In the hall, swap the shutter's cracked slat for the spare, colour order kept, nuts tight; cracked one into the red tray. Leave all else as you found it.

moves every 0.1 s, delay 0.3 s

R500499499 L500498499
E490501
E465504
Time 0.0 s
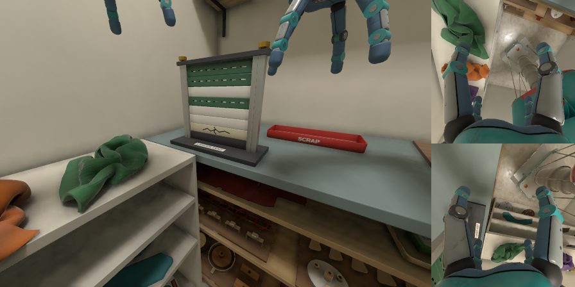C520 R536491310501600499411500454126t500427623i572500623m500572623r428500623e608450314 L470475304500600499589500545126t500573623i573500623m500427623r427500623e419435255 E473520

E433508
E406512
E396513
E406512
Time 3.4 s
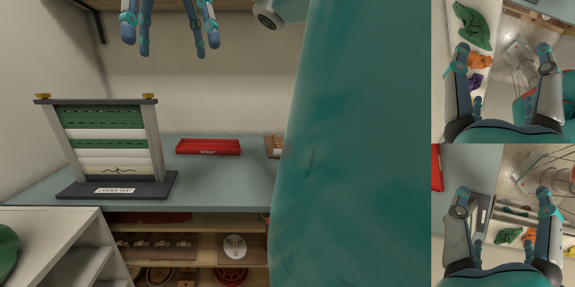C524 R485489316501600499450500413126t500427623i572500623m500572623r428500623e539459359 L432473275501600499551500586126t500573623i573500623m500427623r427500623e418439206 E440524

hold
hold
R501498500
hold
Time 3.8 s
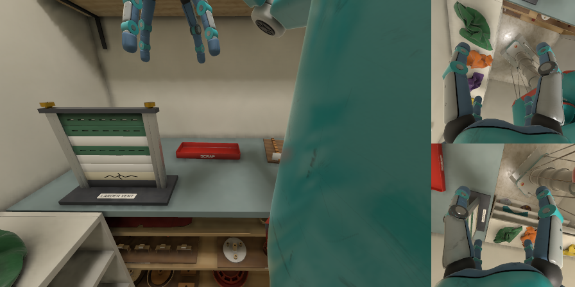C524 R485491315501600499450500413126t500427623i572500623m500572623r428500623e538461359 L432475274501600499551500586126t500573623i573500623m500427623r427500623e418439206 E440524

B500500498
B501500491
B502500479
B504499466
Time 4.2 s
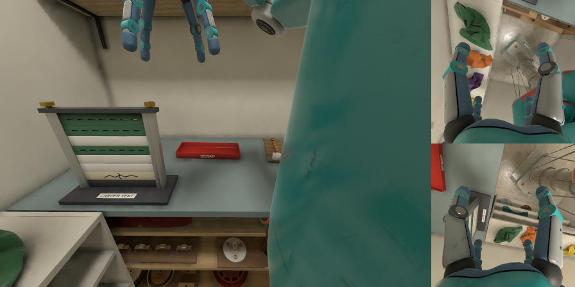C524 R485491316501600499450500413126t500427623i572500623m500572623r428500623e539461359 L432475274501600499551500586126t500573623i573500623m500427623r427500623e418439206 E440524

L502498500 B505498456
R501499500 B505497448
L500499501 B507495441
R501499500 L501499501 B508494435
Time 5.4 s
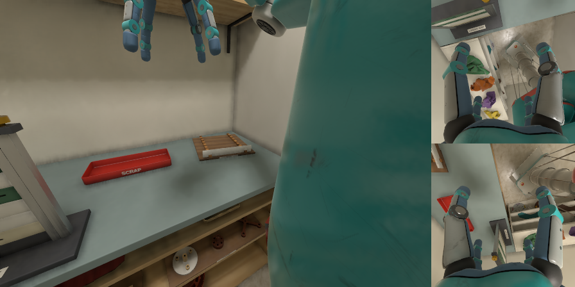C524 R485491316501600499450500413126t500427623i572500623m500572623r428500623e539460359 L432475275501600499551500586126t500573623i573500623m500427623r427500623e418439206 E440524

B504472475
B503471483
R500498499 B501469490
B499468501
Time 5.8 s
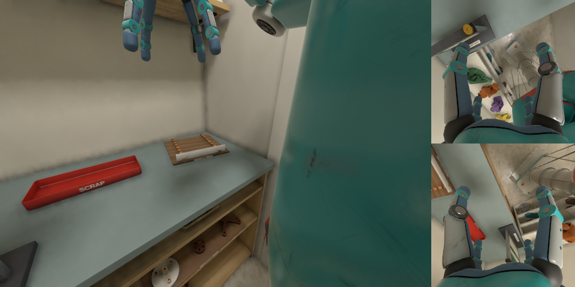C524 R485491316501600499450500413126t500427623i572500623m500572623r428500623e539460359 L432475275501600499551500586126t500573623i573500623m500427623r427500623e418439206 E440524

L501498498
hold
R501499499
hold
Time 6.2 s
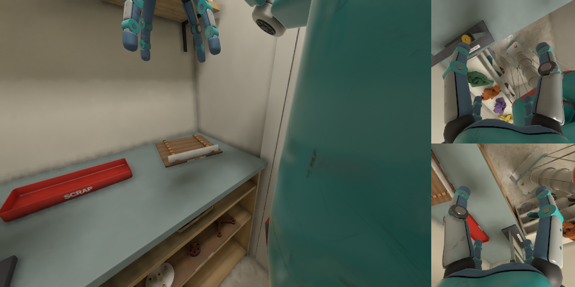C524 R485490316501600499450500413126t500427623i572500623m500572623r428500623e539460359 L432475275501600499551500586126t500573623i573500623m500427623r427500623e418439206 E440524

hold
hold
hold
B500500500 E506500
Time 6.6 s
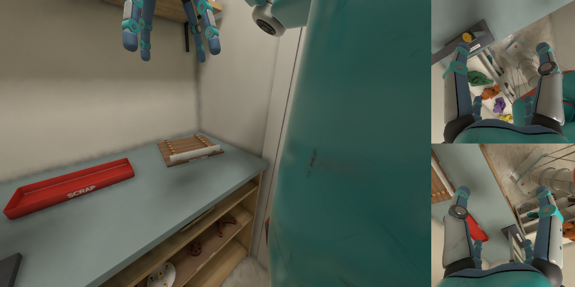C524 R485491316501600499450500413126t500427623i572500623m500572623r428500623e539460359 L432474275500600499551500586126t500573623i573500623m500427623r427500623e418439206 E440524

E528498
E560496
R504499500 L503498501 E593494
E617493
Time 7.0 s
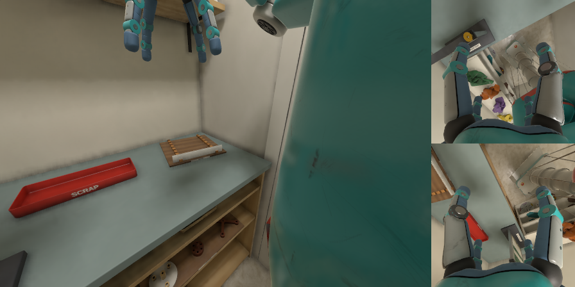C524 R486491316501600499449500414126t500427623i572500623m500572623r428500623e541461358 L433474276500600499552500585126t500573623i573500623m500427623r427500623e418439207 E441524

L502498499 E627492
R498499500 L497500500 E620492
R498499501 L498500500 E598494
E563496
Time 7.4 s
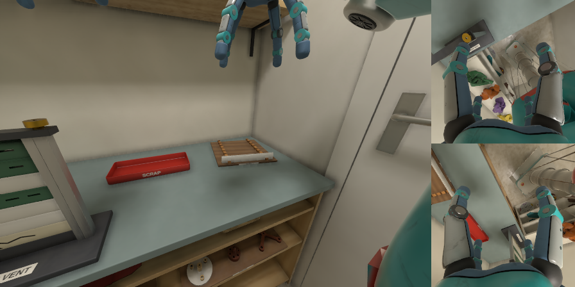C523 R529491313500600499415500447126t500427623i572500623m500572623r428500623e597461326 L464475302500600499585500552126t500573623i573500623m500427623r427500623e419440248 E468522

L501498497
R499498499
L499499500
hold
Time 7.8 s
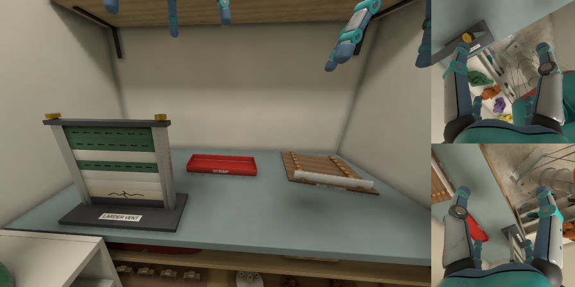C521 R556492300500600499403500477126t500427623i572500623m500572623r428500623e624462290 L490476310500600499598500522126t500573623i573500623m500427623r427500623e430440273 E487521

hold
hold
R492500502500504500500t500502500i498500500m500498500r502500500e494497505 L492501502500504500500t500497500i497500500m500503500r503500500
R483502507500509500500t500511500i489500500m500489500r511500500e486491510 L483504506500508500500t500489500i489500500m500511500r511500500
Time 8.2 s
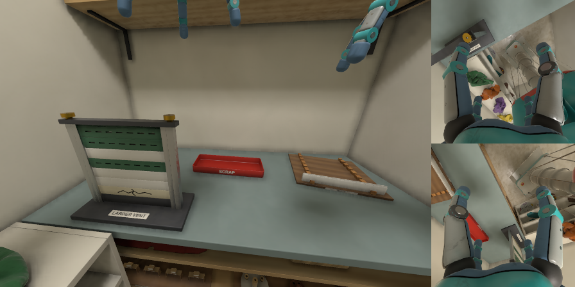C521 R557492298500600499402500479126t500427623i572500623m500572623r428500623e625462287 L492476310500600499598500520126t500573623i573500623m500427623r427500623e431440275 E488521

R473503512500514500500t500512500i488500500m500488500r512500500e480487514 L473508510500512500500t500488500i488500500m500512500r512500500
R467504514500518501500t500511499i489500499m500489499r511500499e474490518 L467510511500516500500t500490500i489500500m500511500r511500500
R466504515500519501500t500507499i490500499m500490499r510500499 L464511512500518500500t500493500i489500500m500511500r511500500
R466504516501518500500t500506500i489500500m500489500r511500500 L464511513500518500500t500494500i489500500m500511500r511500500
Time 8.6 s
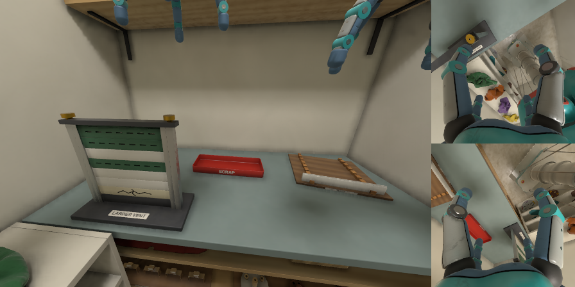C521 R550493301500600499400500492114t500436624i564500624m500564624r436500624e620458291 L485478313500600499600500509114t500564623i564500624m500436624r436500624e425442275 E488521

R466504515501518500500t500505500i488500500m500488500r512500500 L464512513500518500500t500495500i489500500m500511500r511500500
R466504515500519501500t500505500i488500500m500488500r512500500 L463512513501518501500t500495500i489500500m500511500r511500500
R466504515500519501500t500506500i488500500m500488500r512500500 L463511513501518501500t500493500i489500500m500511500r511500500
R466504515500519500500t500508500i488500500m500488500r512500500 L464511513500518500500t500492500i489500500m500511500r511500500
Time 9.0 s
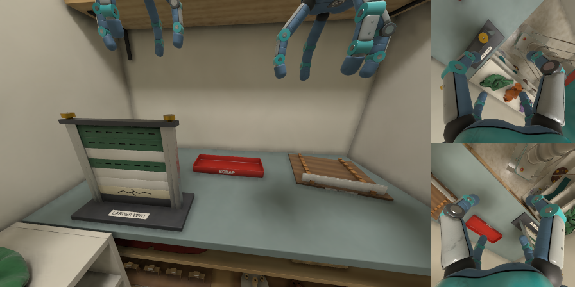C521 R535496308500600499402500520093t500445623i551500623m500551623r449500623e606458300 L469484319500600499598500482094t500555624i551500623m500449623r448500623e414448275 E488521

R466504515500518500500t500509500i488500500m500488500r512500500 L464511513500518500500t500491500i488500500m500512500r512500500
R466504515501518501500t500509500i488500500m500488500r512500500 L464511513500518500500t500491500i488500500m500512500r512500500
R466504514501519501500t500509500i488500500m500488500r512500500 L463511513500519501500t500491500i488500500m500512500r512500500
R467504514500519500500t500512500i493500500m500493500r507500500 L464511512500519501500t500488500i489500500m500511500r511500500
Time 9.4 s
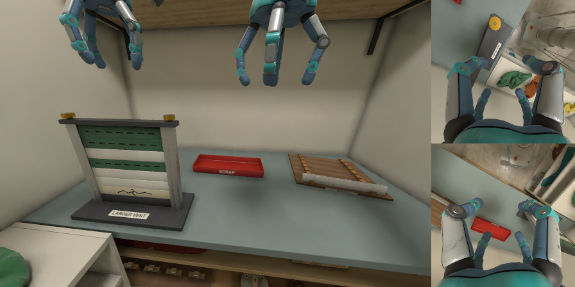C521 R522498315500600499410501544075t500451623i540500623m500540623r460500623e595458305 L455488325500600499591500459076t500548624i541500624m500459624r459500624e407451273 E488521

R467504515500518500500t500512500i495500500m500495500r505500500 L464511512500518500500t500488500i494500500m500506500r506500500
R466504515500518501500t500512500i496500500m500496500r504500500 L464511513500518500500t500487500i495500500m500505500r505500500
R466504515500518501500t500503499i493500498m500493498r507500498 L464511513501518500500t500495498i491500497m500509497r509500497
R466504515501519500500t500515494i474500488m500474488r526500488 L464511513501518500500t500484493i474500488m500526488r526500488
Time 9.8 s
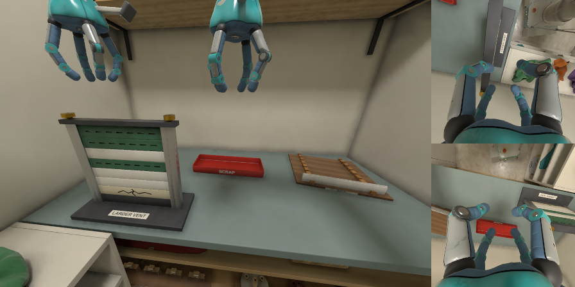C521 R507500321500600499427501568051t500464623i528500623m500528623r472500623e580459308 L439494331500600499576500435051t500536624i528500624m500472624r472500624e401456272 E488521

R466504514501519500500t500503500i498500500m500498500r502500500 L463511512500518501500t500495499i494500498m500506498r506500498
R466504514500518500500t500515495i483500492m500483492r517500492 L463511512500519501500t500486496i485500493m500515493r515500493
R467504515500518500500t500497503i513500505m500513505r487500505 L464511513500519500500t500505504i514500506m500486506r486500506
R467504515500518500500 L466510512500518500500
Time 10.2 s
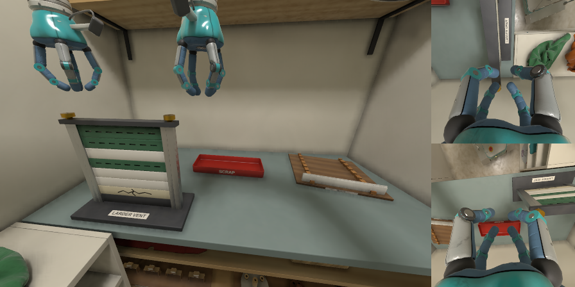C521 R490503329500600500452500588020t500478620i512500618m500512618r488500618e559460308 L421500338500600500553500415017t500520620i511500618m500489618r489500618e397460270 E488521

R472503512501515501500 L473508509500514501500t500508503
R479502509501515501500 L480505506500510501500
R490500505500526500500 L491502503500506500500
R498499501500539500500e494497497
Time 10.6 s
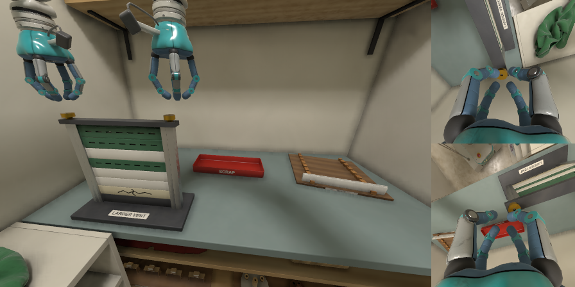C521 R476506335500600500476500597033t500476623i522500622m500522622r478500622e541461303 L406505343500600500530500405033t500524623i522500623m500478623r478500623e399463272 E488521

R500498499500545500500 Li501500500m500499500r499500500
R501498499500547500500
R501498499500547500500
R501499499500548500500 L500498499
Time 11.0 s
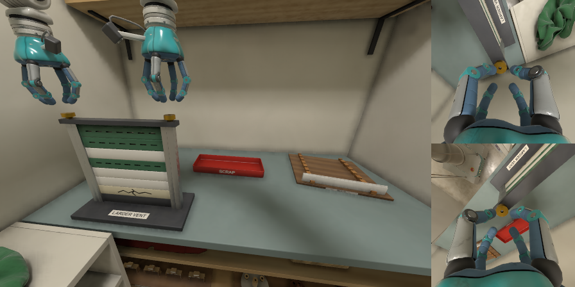C521 R473506337500600500519500598036t500475623i525500623m500525623r475500623e536460300 L404506345500600499525499403036t500525623i524500623m500476623r476500623e401463273 E488521

R500499499499547500500e500497499
R500498499499547500500
R500498499500547500500
R500499498500544500500
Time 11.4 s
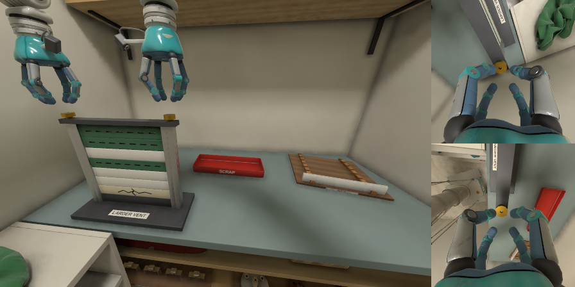C521 R473506337500600500579500562036t500475623i525500623m500525623r475500623e536460301 L404506345500600500525500403037t500525623i525500623m500475623r475500623e400463273 E488521

R501499499500527500500
R501499499500509500500
hold
R500498499
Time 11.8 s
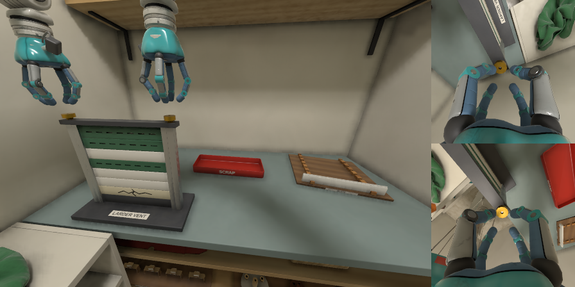C521 R473506337500600500600500501036t500475623i525500623m500525623r475500623e536460300 L404507345500600500525499403037t500525623i525500623m500475623r475500623e400463273 E488521

hold
hold
hold
hold
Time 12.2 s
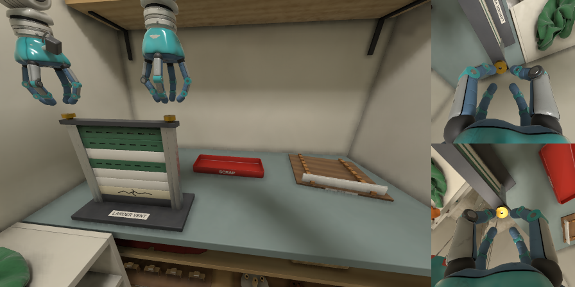C521 R473506337500600500600500498036t500475623i525500623m500525623r475500623e536460300 L404506345500600500525500403037t500525623i525500623m500475623r475500623e400463273 E488521

R500498498
R501497498 L501497499
R501497498
hold
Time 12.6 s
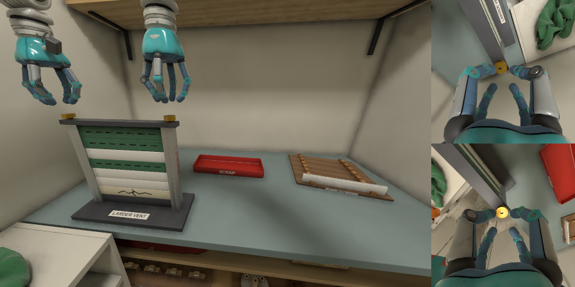C521 R473506337500600500600500498036t500475623i525500623m500525623r475500623e536460300 L404506345500600500525500403037t500525623i525500623m500475623r475500623e400463273 E488521

hold
hold
R500506499 L502504499
R500513498 L504510500
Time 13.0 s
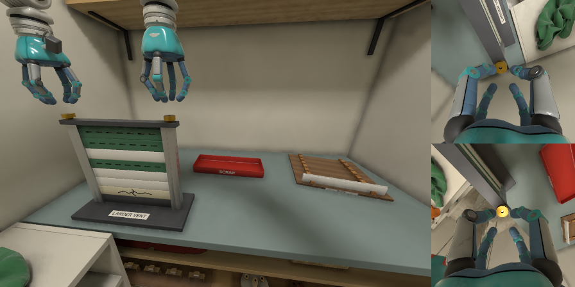C521 R473506337500600500600500498036t500475623i525500623m500525623r475500623e537459301 L404506345500600500525500403037t500525623i525500623m500475623r475500623e401463273 E488521

R499518498 L505514500
R499517498t500504500i497500500m500497500r503500500 L504514500t500496500i495500500m500505500r505500500
R500516498t500505500i496500500m500496500r504500500 L502513499t500495500i494500500m500506500r506500500
R500512498t500505500 L501510499t500495500
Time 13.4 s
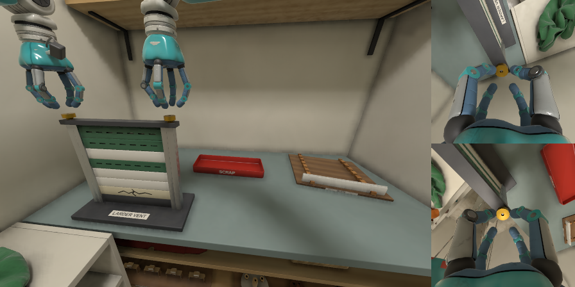C521 R473510336500600500600500498036t500475623i525500623m500525623r475500623e537461301 L405509345500600500525500403037t500525623i525500623m500475623r475500623e400464273 E488521

R501506499t500505500i496500500m500496500r504500500 L500504499t500495500i494500500m500506500r506500500
Rt500505500i496500500m500496500r504500500 Lt500495500i494500500m500506500r506500500
R500498499t500501500i496500500m500496500r504500500 Lt500495500i494500500m500501500r501500500
Rt500499499i496500500m500496500r504500500 Lt500497498i494500497m500506497r506500497
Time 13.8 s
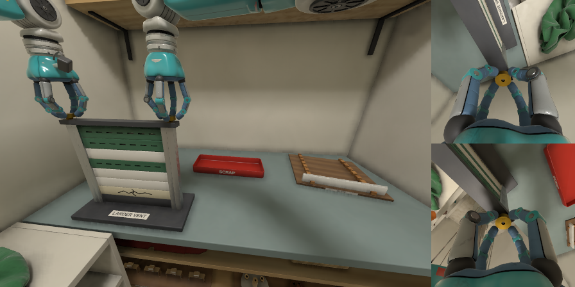C521 R473517336500600500600500498027t500480623i521500623m500521623r479500623e538466302 L406515345500600500525499403026t500520623i519500624m500481624r481500624e400468273 E488521

Rt500505498i495500498m500495498r505500498 Lt500490494i483500490m500518490r518500490
Rt500514494i485500492m500485492r515500492 Lt500484490i475500483m500527483r527500483
R500498499500497500500t500517492i480500489m500480489r520500489 L500498499501496500500t500487493i479500488m500522488r522500488
R501498499500478500500m500480489e501497499 L501498499501477500500
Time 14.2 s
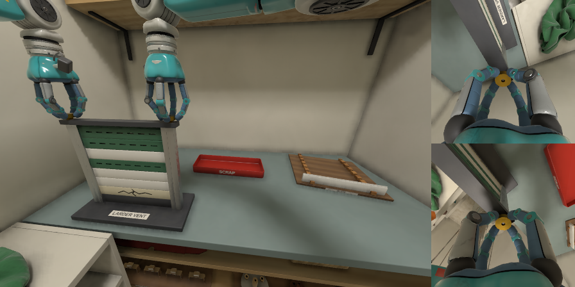C521 R473517336500600500600500498025t500480623i519500624m500519624r481500623e538466302 L406515345500600500525500403023t500517623i517500624m500481624r482500624e400468273 E488521

R501498499501458501500m500480489 L501498499500458500500i480500489
R501497500501448501500t500515492i481500489r519500489 L501498499500449500500
R500497500501446500500i480500489m500479489r520500489 L501498499501446500500
R500498500501447500500t500517491i479500488m500478488r522500488 L501498499501446500500t500487493i479500488m500522488r523500488
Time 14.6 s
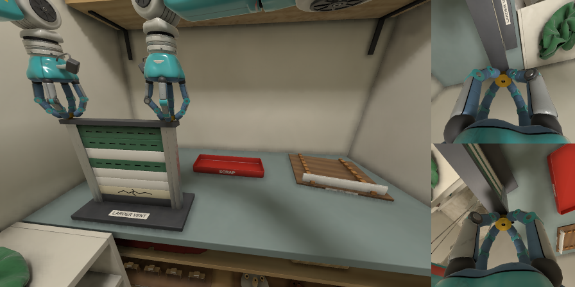C521 R473517336500600500598500521021t500483623i518500622m500518622r483500622e538465302 L406515345500600500547500412021t500517622i516500623m500483623r483500623e399467273 E488521

R500497500501447500500t500518490i476500486m500476485r524500485 L501498500500446500500t500486493i477500487m500524487r524500487
R500497500501446500500t500520489i475500485m500474484r526500484e498497499 L501498500500446500500t500485491i476500485m500525485r525500485
R500497500501446500500 L501498500501447500500t500483490i474500483m500527483r528500483
R499497500501446500500 L501498500501446500500t500482490i473500482m500529482r529500482
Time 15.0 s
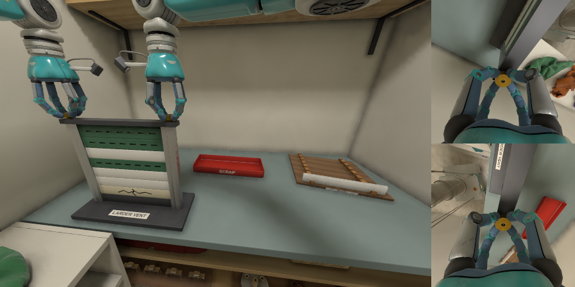C521 R473517336500600500544500590021t500483623i517500622m500517622r483500622e538466302 L406515345500600500598500482020t500516622i516500623m500483623r483500623e400467273 E488521

R499497500501446501500 L501497500501446500500
R499497500501446501500 L500497500501446500500
R499497500501446500500 L500498500501446500500
R499497500501447500500e497498499 L500498500501447500500
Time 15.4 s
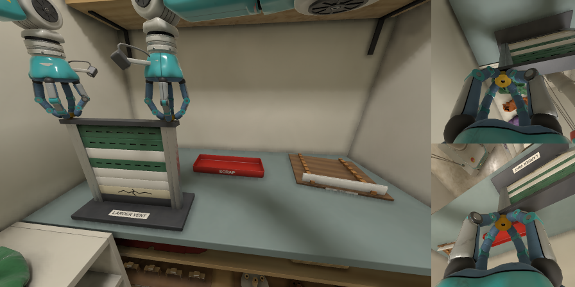C521 R473517336500600500465500594020t500483623i517500622m500517622r483500622e538466302 L406515346500600500581500559020t500516622i516500623m500483623r483500623e400467273 E488521

R498497500501447501500 L500497500501447500500
R498497499501446501500 L500497500501446500500
R498497499501446500500 L500498500501446500500
R498497499501447500500 L500497500501447500500
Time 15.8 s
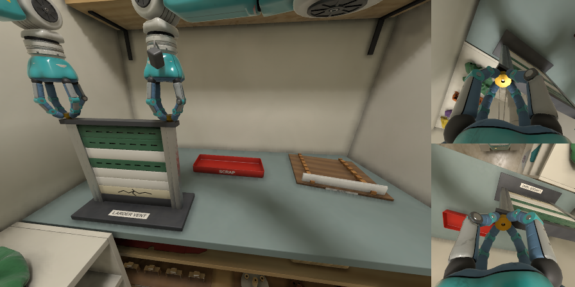C521 R473517336500600500408500540020t500483623i517500622m500517622r483500622e537466302 L405515346500600500513500599020t500516622i516500623m500483623r483500623e400467273 E488521

R498497499501446501500e500498500 L500497500501446500500
R499497499500446501500 L500497500501446500500
R499497498500446501500 L500497499501447500500
R499497498501446501500 L500497499501446500500
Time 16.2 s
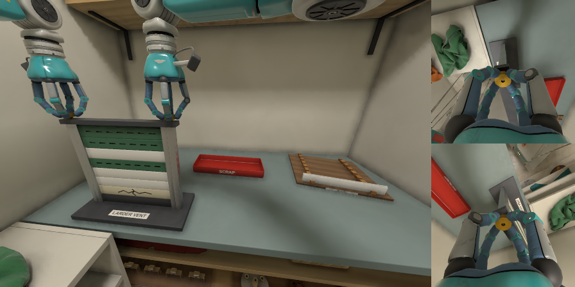C521 R473517336501600500405501470020t500483623i517500622m500517622r483500622e537467302 L405515345500600499445500584020t500516622i516500623m500483623r483500623e400467273 E488521

R499497498501446501500 L500497499501446500500
R499497498501446500500e500497499 L500497499501446500500
R499497498501446500500 L500497499501446500500
R500497498501446500500 L500497499500446500500
